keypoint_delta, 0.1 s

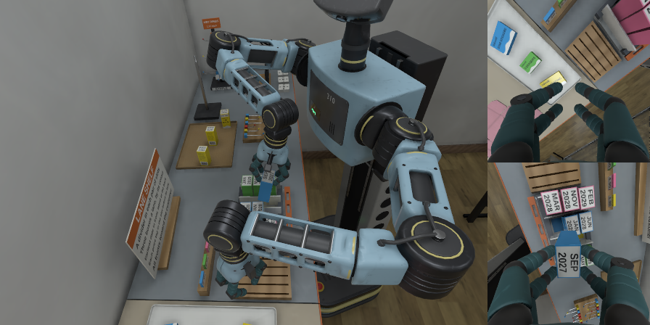R -2 628 578, -18 98 2, -95 -18 25, 31, tips 19 -24 130, 19 23 130, -19 23 130, -19 -24 131. L -77 639 277, 0 100 0, 75 0 66, 17, tips 19 16 131, 19 -16 131, -19 -17 131, -19 16 131. Base. Camera 1656, -8 70 71, 99 12 0

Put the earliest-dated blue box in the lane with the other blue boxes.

R515498471486498507512503486t500507498i500489497m500490497r500510497 L500500500503500504497500498t500500500i500500500m500501500r500499500 B500500500
